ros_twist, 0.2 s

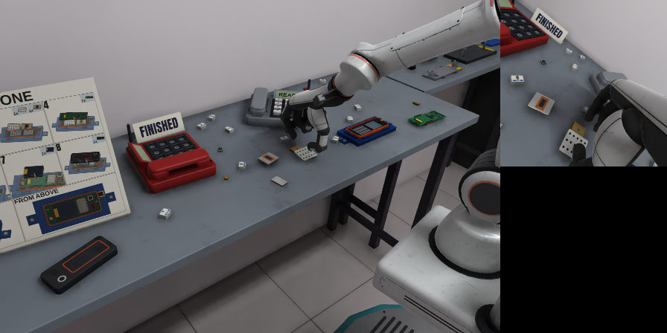R 520 28 29, 1 1 -100, 99 -14 1, 29, tips 24 31 155, 23 101 157, 9 62 105, -14 57 93, -30 56 84. Base. Camera -55 822 616, 57 -59 -56, -71 -71 2

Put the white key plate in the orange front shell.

twist: {linear: {x: -0.012, y: 0.005, z: -0.004}, angular: {x: 0.06, y: 0.00, z: -0.55}}
gripper: {position: 0.028}
thumb: {thumb_x: 0.000, thumb_y: 0.000, thumb_z: 0.000}
index: {index_x: 0.000, index_y: 0.000, index_z: 0.000}
middle: {middle_x: 0.000, middle_y: 0.000, middle_z: 0.000}
ring: {ring_x: 0.000, ring_y: 0.000, ring_z: 0.000}
little: {little_x: 0.000, little_y: 0.000, little_z: 0.000}
cmd_vel: {linear: {x: 0.000, y: 0.000}, angular: {z: 0.00}}
